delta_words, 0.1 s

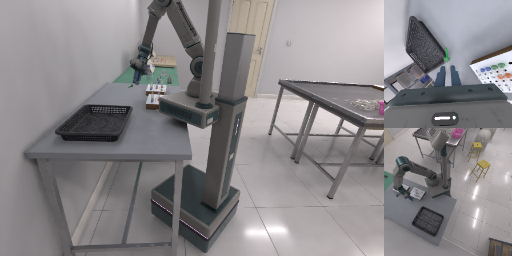R -316 302 1236, -14 80 -59, 47 58 67, 13. Base. Camera 465, 3 43 90, 100 -8 0

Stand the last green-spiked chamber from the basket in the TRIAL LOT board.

R right 27 up 7 away 31 tipnear 6 cw 6 tipright 13 close 4 B500500500
